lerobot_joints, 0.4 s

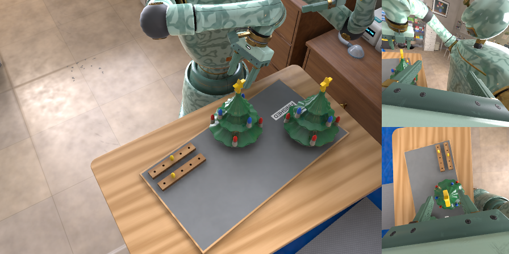R joints 139 22 -100 101 -126 141 92, 485 -141 293, 12 -40 -91, -95 -30 1, 60. L joints 58 34 4 131 -77 101 -44, 322 142 377, -29 -94 -16, -96 29 3, 110. Torso joints 196. Base. Camera 1138 -502 1115, -54 17 -82, 36 93 -5
{"right_j1.pos": 139.3, "right_j2.pos": 21.9, "right_j3.pos": -99.7, "right_j4.pos": 101.0, "right_j5.pos": -126.0, "right_j6.pos": 140.7, "right_j7.pos": 91.7, "right_grip.pos": 54, "left_j1.pos": 57.6, "left_j2.pos": 34.2, "left_j3.pos": 4.1, "left_j4.pos": 131.3, "left_j5.pos": -76.8, "left_j6.pos": 100.6, "left_j7.pos": -44.1, "left_grip.pos": 100, "t1.pos": 195.9, "forward.pos": 0.0, "left.pos": 0.0, "turn_left.pos": 0.0}

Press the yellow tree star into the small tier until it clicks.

{"right_j1.pos": 145.4, "right_j2.pos": 33.6, "right_j3.pos": -100.4, "right_j4.pos": 111.4, "right_j5.pos": -124.4, "right_j6.pos": 137.4, "right_j7.pos": 79.2, "right_grip.pos": 54, "left_j1.pos": 57.5, "left_j2.pos": 34.2, "left_j3.pos": 4.2, "left_j4.pos": 131.3, "left_j5.pos": -76.7, "left_j6.pos": 100.6, "left_j7.pos": -44.2, "left_grip.pos": 100, "t1.pos": 195.9, "forward.pos": 0.0, "left.pos": 0.0, "turn_left.pos": 0.0}
